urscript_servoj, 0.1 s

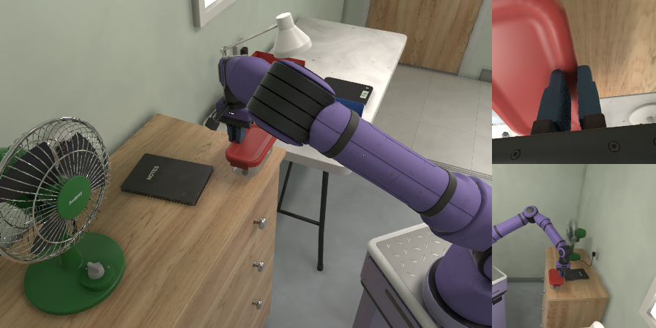R joints 23 56 -63 95 -125 -66 33, 540 -643 1054, 0 1 -100, 72 -70 -1, 11. Camera 839 245 1756, -26 -71 -65, -94 34 0
servoj([0.4022, 0.9762, -1.1013, 1.6547, -2.1893, -1.1492, 0.5692])
rq_move(225)

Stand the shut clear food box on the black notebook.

servoj([0.3974, 0.9870, -1.1112, 1.6349, -2.1836, -1.1672, 0.6332])
rq_move(255)
